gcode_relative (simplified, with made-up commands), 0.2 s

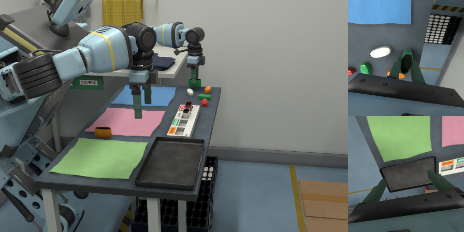R 505 -250 188, 0 0 -100, 0 100 0, 110. L 565 484 46, 0 0 -100, 14 99 0, 26. Base. Camera 811 -1400 642, -17 91 -38, 98 18 -2

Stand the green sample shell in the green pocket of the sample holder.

T2 G91 G1 X0.8 Y-5.0 Z28.5 A0.0 B-0.1 C-0.5 S22.9
